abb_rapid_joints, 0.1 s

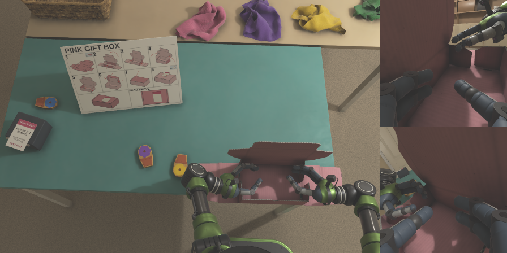R joints 13 -2 59 82 -106 -13, 427 -59 97, 53 82 -20, 76 -57 -31, 28, tips 0 -23 146, 12 22 147, -12 23 147. L joints 14 3 54 61 -106 -42, 424 73 75, 41 -89 -18, -91 -38 -17, 28, tips 0 23 145, 12 -22 146, -12 -22 147. Torso joints 773. Base. Camera 131 297 1309, 36 2 -93, 4 -100 0
T_ROB_R: MoveAbsJ [12.6,-2.0,58.5,82.5,-105.7,-12.5], vmax, fine, tool0;
T_ROB_R: g_MoveTo 28.4;
T_ROB_R: Set_thumb [0.0,-23.2,145.5];
T_ROB_R: Set_index [11.5,22.0,146.9];
T_ROB_R: Set_middle [-11.5,22.6,146.9];
T_ROB_L: MoveAbsJ [13.8,3.3,53.8,60.8,-106.0,-41.6], vmax, fine, tool0;
T_ROB_L: g_MoveTo 28.0;
T_ROB_L: Set_thumb [0.0,23.0,145.5];
T_ROB_L: Set_index [11.5,-21.9,146.5];
T_ROB_L: Set_middle [-11.5,-22.3,146.6];
Set_torso [773.5];
Set_base [0.0,0.0,0.0];

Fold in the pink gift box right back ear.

T_ROB_R: MoveAbsJ [12.5,-0.7,55.8,82.7,-106.2,-13.5], vmax, fine, tool0;
T_ROB_R: g_MoveTo 33.4;
T_ROB_R: Set_thumb [0.0,-23.5,145.6];
T_ROB_R: Set_index [11.5,22.4,147.0];
T_ROB_R: Set_middle [-11.5,31.7,147.9];
T_ROB_L: MoveAbsJ [12.6,3.6,52.4,62.0,-104.9,-42.4], vmax, fine, tool0;
T_ROB_L: g_MoveTo 28.5;
T_ROB_L: Set_thumb [0.0,23.5,145.6];
T_ROB_L: Set_index [11.5,-21.8,146.6];
T_ROB_L: Set_middle [-11.5,-21.4,146.5];
